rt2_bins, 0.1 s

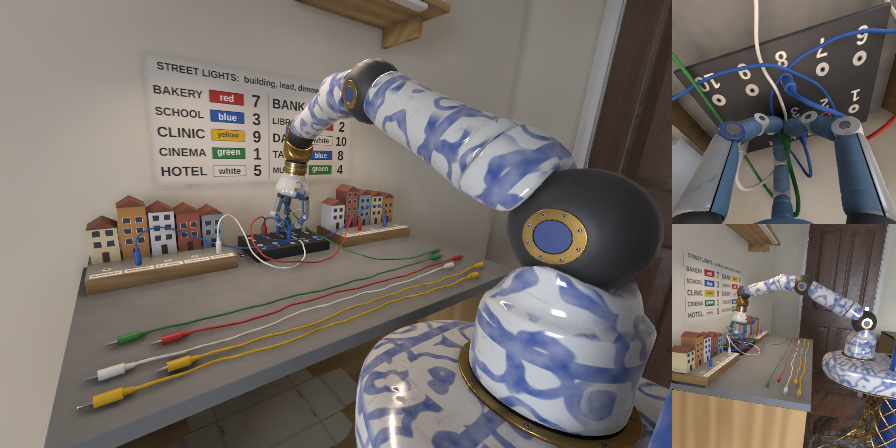R 712 -14 57, 12 8 -99, 69 71 14, 7, tips 0 -10 143, 11 2 132, -13 3 132. Base. Camera -44 341 279, 80 -55 -25, -56 -83 4

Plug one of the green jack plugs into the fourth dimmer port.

0 126 130 128 128 128 128 255 128 128 128 128 128 128 128 128 128 128 128 128
